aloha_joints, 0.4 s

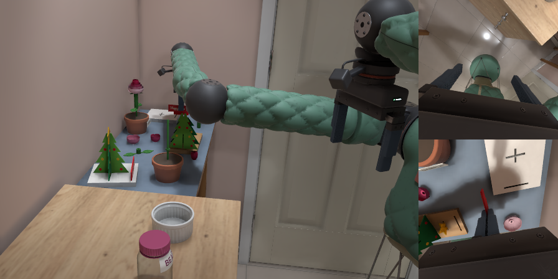R joints 97 10 86 93 84 93 -79, 524 -870 79, 0 0 -100, -41 -91 0, 2. L joints 118 38 -79 126 -56 98 -87, 480 52 302, 0 0 -100, 0 -100 0, 110. Torso joints 454. Base. Camera 948 536 568, -34 -86 -39, -94 35 5
[2.065, 0.662, -1.387, 2.200, -0.970, 1.714, -1.523, 1.00, 1.688, 0.178, 1.500, 1.616, 1.461, 1.617, -1.374, 0.02, 0.454, 0.000, 0.000, 0.000]

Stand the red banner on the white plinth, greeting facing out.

[2.065, 0.663, -1.387, 2.201, -0.970, 1.713, -1.523, 1.00, 1.708, 0.214, 1.526, 1.575, 1.451, 1.586, -1.958, 0.00, 0.454, 0.000, 0.000, 0.000]
